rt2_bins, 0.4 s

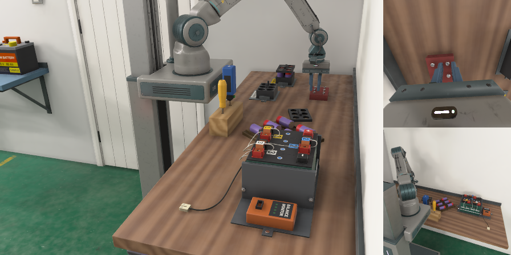R 518 291 50, 1 0 -100, -100 -1 -1, 20. Base. Camera 616 -1373 583, -35 85 -40, 93 36 -6

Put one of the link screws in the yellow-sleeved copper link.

0 127 128 122 128 128 128 209 128 128 128
